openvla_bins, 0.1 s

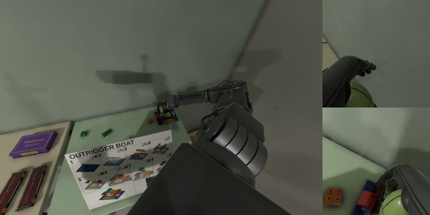R -14 41 835, -21 73 65, -27 -68 68, 36, tips 15 11 124, 15 82 125, 7 43 69, -10 40 60, -22 40 54. L -528 -16 200, 23 -39 89, 97 14 -19, 96, tips 15 12 123, 21 -106 124, 4 -106 125, -13 -107 122, -28 -104 102. Base. Head -50 46. Camera 689, 0 -69 -72

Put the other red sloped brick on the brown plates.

124 128 124 130 119 113 98 128 128 128 128 128 128 128 128 129 128 128 128 128 128 129 128 128 128 128 128 128 255 128 128 128 128 128 128 128 128 128 128 128 128 128 128 128 128 128 128 128 128
